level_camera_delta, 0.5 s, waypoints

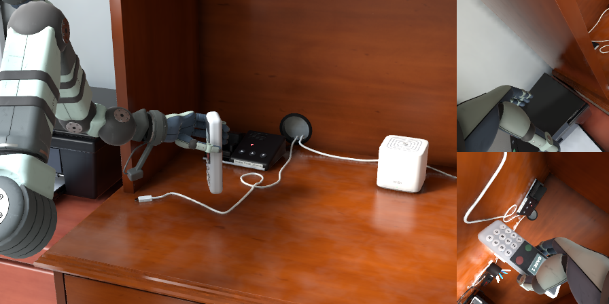R -24 558 1331, 93 29 -22, 23 -2 97, 32, tips 13 17 104, 18 65 105, 4 59 104, -10 62 101. L -367 394 1460, 0 100 0, -36 0 -93, 81, tips 13 10 103, 18 -89 104, 3 -89 105, -11 -90 102. Camera 706, 0 40 92, 100 1 0

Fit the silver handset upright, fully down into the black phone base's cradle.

R520486622508437509485t502523494i499482496m500498499r500499500 L501501501
